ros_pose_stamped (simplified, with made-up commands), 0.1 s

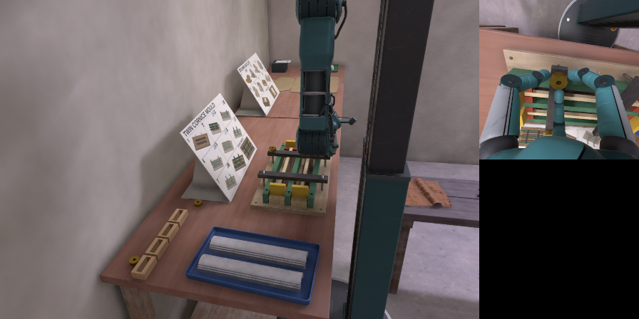R 56 -248 89, 0 0 -100, 38 93 0, 35, tips 0 -26 152, 22 13 152, -22 13 152. Base. Camera 10 947 701, 28 -84 -47, -96 -27 -8
pose: {position: {x: 0.0560, y: -0.2481, z: 0.0894}, orientation: {x: -0.192, y: -0.981, z: -0.001, w: 0.001}}
gripper: {position: 0.0353}
thumb: {thumb_x: 0.0000, thumb_y: -0.0262, thumb_z: 0.1520}
index: {index_x: 0.0222, index_y: 0.0128, index_z: 0.1520}
middle: {middle_x: -0.0225, middle_y: 0.0130, middle_z: 0.1521}
base: {forward: 0.0000, left: 0.0000, turn_left: 0.000}

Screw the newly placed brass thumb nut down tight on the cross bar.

pose: {position: {x: 0.0561, y: -0.2490, z: 0.0892}, orientation: {x: -0.168, y: -0.986, z: 0.002, w: 0.000}}
gripper: {position: 0.0374}
thumb: {thumb_x: 0.0000, thumb_y: -0.0266, thumb_z: 0.1521}
index: {index_x: 0.0227, index_y: 0.0130, index_z: 0.1522}
middle: {middle_x: -0.0227, middle_y: 0.0134, middle_z: 0.1521}
base: {forward: -0.0002, left: 0.0000, turn_left: 0.000}
